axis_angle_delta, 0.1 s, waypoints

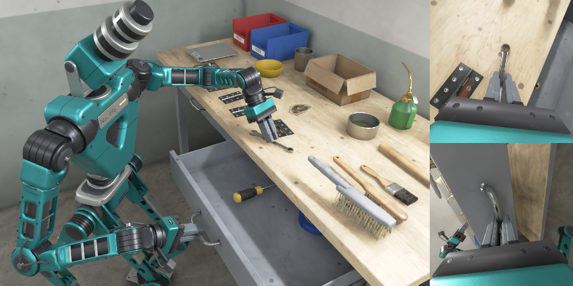R 398 -135 797, 57 71 -41, -30 -28 -91, 11. L 532 213 919, 49 -24 -84, -45 -89 0, 13. Camera 679 -776 1614, -27 76 -59, 95 32 -2

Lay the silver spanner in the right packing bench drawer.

right position: 0.0 0.0 0.0; rotation: -0.80 -0.36 0.48 0.1; gripper: 0.0
left position: 0.0 0.0 0.4; rotation: 0.49 0.38 -0.78 0.4; gripper: 0.0
